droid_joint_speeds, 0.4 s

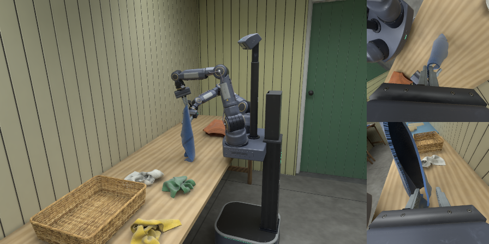R joints 27 60 64 105 -38 26 -41, 463 83 1052, 9 84 -53, 99 -11 0, 41. L joints -58 36 -67 76 -160 -100 -63, 429 127 1202, -22 -13 -97, 83 49 -26, 3. Torso joints 570. Base. Camera -320 1836 1612, 40 -87 -28, -91 -40 -5

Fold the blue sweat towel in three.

[0.00, 0.01, 0.00, -0.01, 0.00, 0.00, 0.00, 0.99, 0.00, 0.00, 0.00, 0.00, 0.00, 0.00, 0.00, 1.00, 0.000, 0.000, 0.000, 0.000]
